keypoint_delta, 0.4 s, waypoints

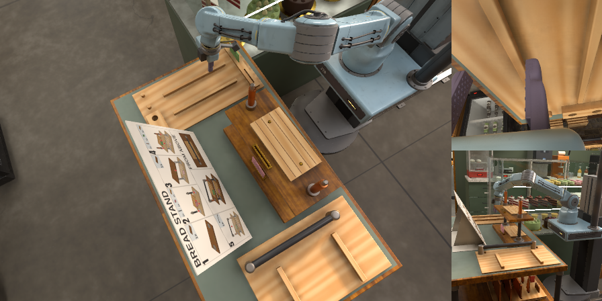R -99 791 593, -14 98 -11, 47 -3 -88, 58. Base. Camera 853, -5 95 32, 100 5 0

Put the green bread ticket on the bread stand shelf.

R554472519564495562584501540
